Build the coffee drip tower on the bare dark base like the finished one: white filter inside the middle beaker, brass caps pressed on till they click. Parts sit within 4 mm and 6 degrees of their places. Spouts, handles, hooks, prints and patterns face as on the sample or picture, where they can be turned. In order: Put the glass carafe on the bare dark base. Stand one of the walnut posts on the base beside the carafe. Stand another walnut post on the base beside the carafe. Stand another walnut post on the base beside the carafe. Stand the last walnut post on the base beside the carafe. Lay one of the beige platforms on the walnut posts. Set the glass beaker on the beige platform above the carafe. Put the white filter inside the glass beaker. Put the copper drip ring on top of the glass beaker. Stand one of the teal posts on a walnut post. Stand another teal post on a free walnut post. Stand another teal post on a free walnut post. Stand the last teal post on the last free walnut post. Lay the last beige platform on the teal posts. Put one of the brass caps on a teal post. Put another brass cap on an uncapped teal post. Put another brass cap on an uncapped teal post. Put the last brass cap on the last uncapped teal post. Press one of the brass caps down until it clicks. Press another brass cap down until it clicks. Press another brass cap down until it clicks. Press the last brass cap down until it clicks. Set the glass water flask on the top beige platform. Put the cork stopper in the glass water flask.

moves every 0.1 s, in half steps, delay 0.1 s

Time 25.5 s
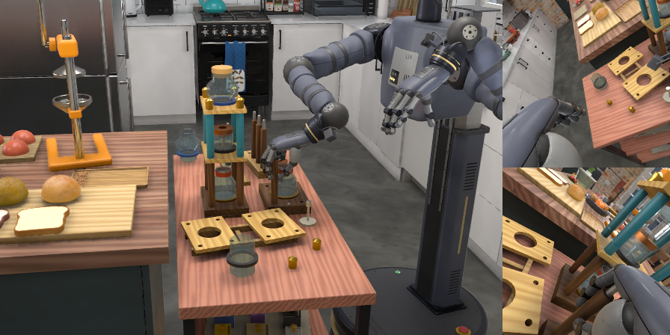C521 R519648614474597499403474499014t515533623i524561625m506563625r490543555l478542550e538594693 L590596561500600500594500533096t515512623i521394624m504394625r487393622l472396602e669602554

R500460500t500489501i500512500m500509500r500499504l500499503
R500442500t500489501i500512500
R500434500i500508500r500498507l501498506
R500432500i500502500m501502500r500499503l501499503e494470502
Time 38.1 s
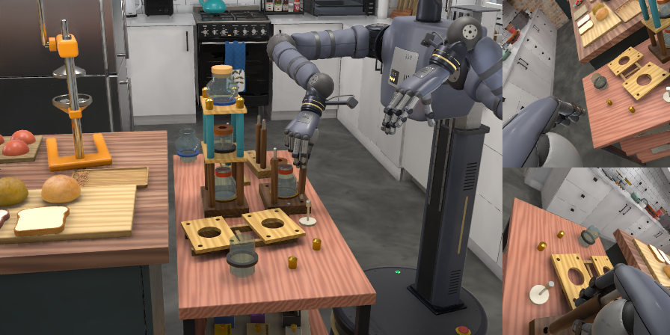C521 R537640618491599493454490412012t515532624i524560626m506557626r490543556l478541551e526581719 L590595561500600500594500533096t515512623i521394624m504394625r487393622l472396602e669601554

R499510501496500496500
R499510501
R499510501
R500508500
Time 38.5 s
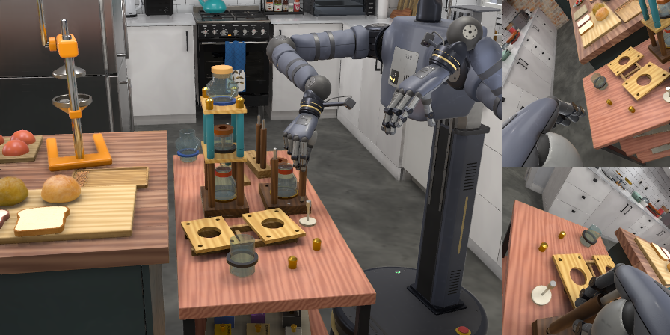C521 R537642618494599491454490412012t515532624i524560626m506557626r490543556l478541551e526583720 L590595561500600500594500533096t515512623i521394624m504394625r487393622l472396602e669601554

R500506500
R500506500
Rt502509498i498492497m500499499
Rt502510497i498491497
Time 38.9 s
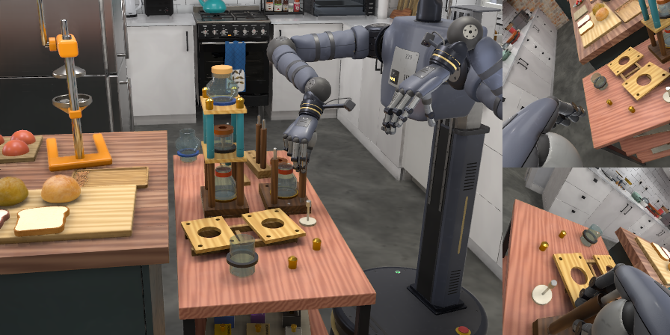C521 R537643618494599491454489412012t515532624i524560626m506557626r490543556l478541551e526584720 L590595561500600500594500533096t515512623i521394624m504394625r487393622l472396602e669601554

Rt502511497m500498499
hold
Ri498491497
R500504503493500507500
R501506504485500513500
R502504506484500515500
R503506503485500513500
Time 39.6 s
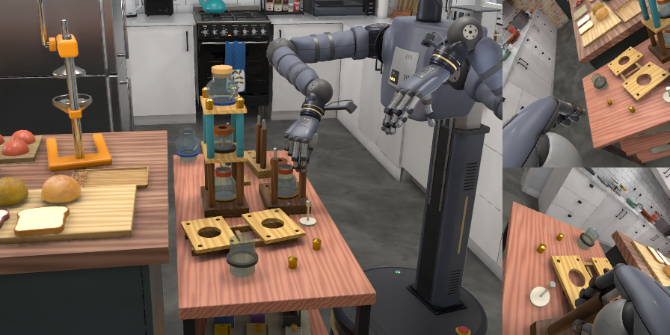C521 R537643618490598485454482413011t515532624i524560626m506556625r490543556l478541551e526586722 L590595561500600500594500533096t515512623i521394624m504394625r487393622l472396602e669601554

R500514500
R499526501497500503500
R498534504
R498540504
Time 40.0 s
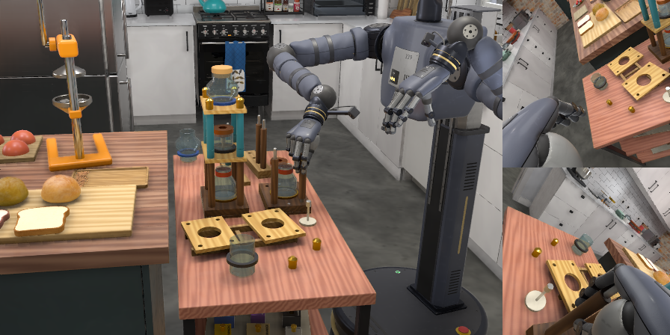C521 R537645618484596479456473414011t514533623i525560626m506558626r490543556l478541551e526590724 L590595561500600500594500533096t515512623i521394624m504394625r487393622l472396602e669601554

R498542504
R498540504
R497544505t502509498i498492498m499494497
R496546504
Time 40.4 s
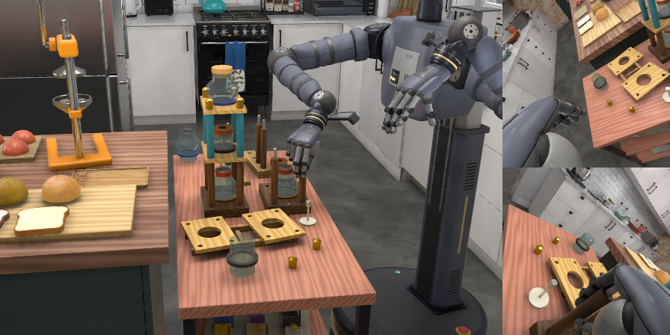C521 R537648619483596477456472415011t514534623i525561626m506557626r490543556l478541551e527593725 L590595562500600500594500533096t515512623i521394624m504394625r487393622l472396602e669601554

hold
hold
R497522503t502507498i499494498m500496498
R497502500t501502499i500498499m500499499
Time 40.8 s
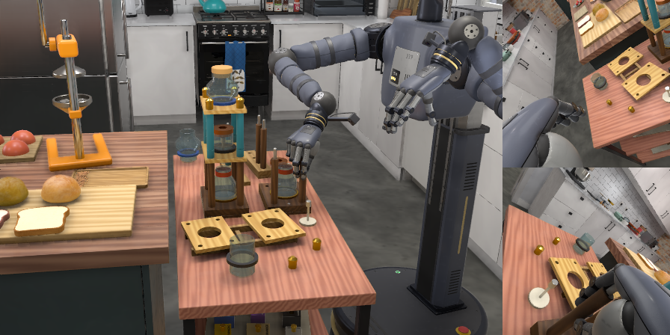C521 R537648619483596477456472415010t514534623i525561626m505557625r490543556l478541551e527594725 L590595562500600500594500533096t515512623i521394624m504394625r487393622l472396602e669602554

R499500499t500499500i499500500m500501500
R500496500t500498500i499502500m500502500
R501480501t500497500i499503500m500503500
R500460500t500495500i500503499m500504499
